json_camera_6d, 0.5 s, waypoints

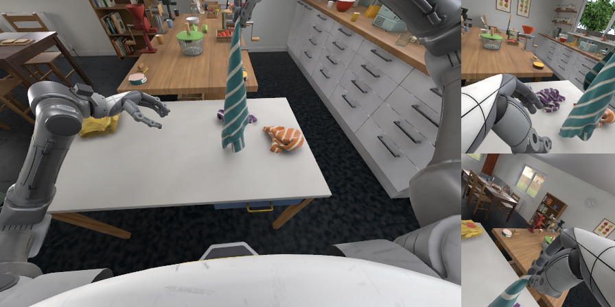R 23 -329 367, -24 40 88, -52 -82 23, 0, tips 17 40 134, 25 53 135, 7 56 137, -11 51 132. L -231 -120 511, 73 44 52, -7 81 -58, 50, tips 13 -18 134, 25 -84 136, 7 -84 136, -11 -85 131. Base. Camera 1412, 0 -60 -80
{"right": {"position": [0.023, -0.329, 0.367], "rotation": [-0.820, 0.403, -0.407, -0.520, -0.823, 0.231], "gripper": 0.000, "thumb": [0.017, 0.040, 0.134], "index": [0.025, 0.053, 0.135], "middle": [0.007, 0.056, 0.137], "ring": [-0.011, 0.051, 0.132]}, "left": {"position": [-0.231, -0.120, 0.511], "rotation": [0.676, -0.389, -0.626, -0.073, 0.810, -0.582], "gripper": 0.050, "thumb": [0.013, -0.018, 0.134], "index": [0.025, -0.084, 0.136], "middle": [0.007, -0.084, 0.136], "ring": [-0.011, -0.085, 0.131]}, "base": [0.000, 0.000, 0.000]}

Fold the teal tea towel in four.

{"right": {"position": [0.009, -0.326, 0.362], "rotation": [-0.676, 0.531, -0.511, -0.679, -0.719, 0.150], "gripper": 0.000, "thumb": [0.018, 0.058, 0.128], "index": [0.022, 0.044, 0.131], "middle": [0.006, 0.049, 0.133], "ring": [-0.011, 0.051, 0.131]}, "left": {"position": [-0.230, -0.116, 0.524], "rotation": [0.553, -0.492, -0.672, 0.019, 0.814, -0.581], "gripper": 0.050, "thumb": [0.013, -0.018, 0.134], "index": [0.025, -0.084, 0.136], "middle": [0.007, -0.084, 0.136], "ring": [-0.011, -0.084, 0.131]}, "base": [0.000, 0.000, 0.000]}
